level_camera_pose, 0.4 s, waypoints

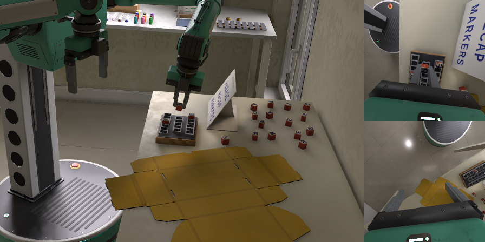R -207 480 1106, 0 100 0, 47 0 88, 110. L 32 668 1389, -12 98 17, 98 14 -13, 19. Base. Camera 754, 3 47 88, 100 -6 0
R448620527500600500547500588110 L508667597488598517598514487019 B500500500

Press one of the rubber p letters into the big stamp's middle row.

L508669596488598517599513493000
